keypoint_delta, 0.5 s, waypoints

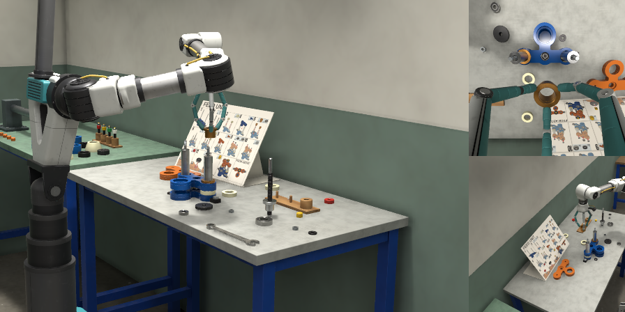R -78 412 2437, 1 100 0, -12 0 99, 42, tips 0 -27 198, 24 14 199, -24 14 199. Base. Camera 644, 0 21 98, 100 -1 0

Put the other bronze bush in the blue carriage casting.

R416488513497501514499501485t500512498i484490495m517492495 B500500500
